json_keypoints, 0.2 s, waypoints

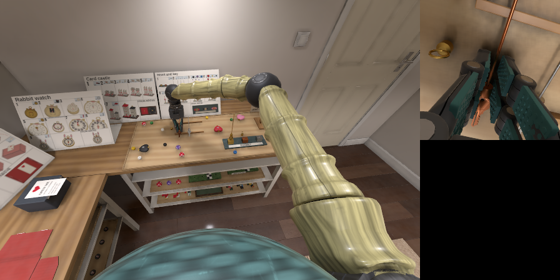R 880 92 29, -8 1 -100, 0 -100 0, 12. Base. Head -7 45. Camera 131 -10 653, 70 -9 -71, -12 -99 0
{"arm": {"points": [889.4, 91.1, 148.6, 880.0, 107.7, 29.0, 879.9, 75.6, 28.9]}, "base": [0.0, 0.0, 0.000], "head": [-0.123, 0.786]}

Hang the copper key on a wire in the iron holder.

{"arm": {"points": [889.7, 90.4, 160.0, 880.3, 101.3, 40.4, 880.2, 80.9, 40.3]}}
